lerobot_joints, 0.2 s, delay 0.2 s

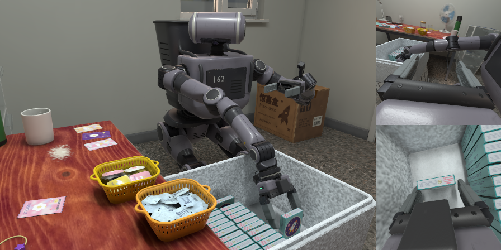R joints 83 -15 128 25 -117 -32 -12, 731 -189 502, 59 2 -81, 4 -100 0, 94. L joints 41 52 -33 124 120 -42 137, 385 74 791, 13 -99 -7, -99 -12 -4, 94. Torso joints 36. Camera 1220 -797 1051, -82 46 -33, 48 88 1
{"right_j1.pos": 82.9, "right_j2.pos": -15.5, "right_j3.pos": 128.0, "right_j4.pos": 25.0, "right_j5.pos": -116.7, "right_j6.pos": -32.4, "right_j7.pos": -12.4, "right_grip.pos": 100, "left_j1.pos": 40.9, "left_j2.pos": 51.5, "left_j3.pos": -33.0, "left_j4.pos": 124.0, "left_j5.pos": 119.7, "left_j6.pos": -41.7, "left_j7.pos": 137.2, "left_grip.pos": 100, "t1.pos": 36.4}

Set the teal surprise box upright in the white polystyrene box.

{"right_j1.pos": 89.2, "right_j2.pos": -18.7, "right_j3.pos": 130.1, "right_j4.pos": 33.8, "right_j5.pos": -113.3, "right_j6.pos": -33.3, "right_j7.pos": -18.2, "right_grip.pos": 100, "left_j1.pos": 40.9, "left_j2.pos": 51.5, "left_j3.pos": -33.0, "left_j4.pos": 124.0, "left_j5.pos": 119.6, "left_j6.pos": -41.7, "left_j7.pos": 137.1, "left_grip.pos": 100, "t1.pos": 36.5}
